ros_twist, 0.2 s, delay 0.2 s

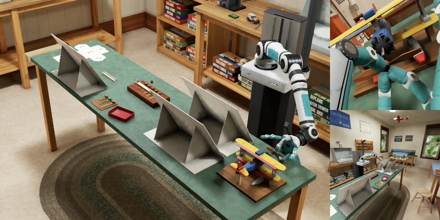R 716 508 81, 99 -16 0, -1 -10 -99, 8, tips 0 -12 133, 89 -29 145, 7 10 133, -8 10 133, -90 -29 145. Base. Camera 2315 1342 1395, -60 -59 -53, -70 71 0

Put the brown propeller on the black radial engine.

twist: {linear: {x: 0.018, y: -0.001, z: 0.001}, angular: {x: -0.04, y: -0.03, z: -0.04}}
gripper: {position: 0.000}
thumb: {thumb_x: 0.000, thumb_y: 0.000, thumb_z: 0.000}
index: {index_x: 0.000, index_y: 0.000, index_z: 0.000}
middle: {middle_x: 0.000, middle_y: 0.000, middle_z: 0.000}
ring: {ring_x: 0.000, ring_y: 0.000, ring_z: 0.000}
little: {little_x: 0.000, little_y: 0.000, little_z: 0.000}
cmd_vel: {linear: {x: 0.000, y: 0.000}, angular: {z: 0.00}}
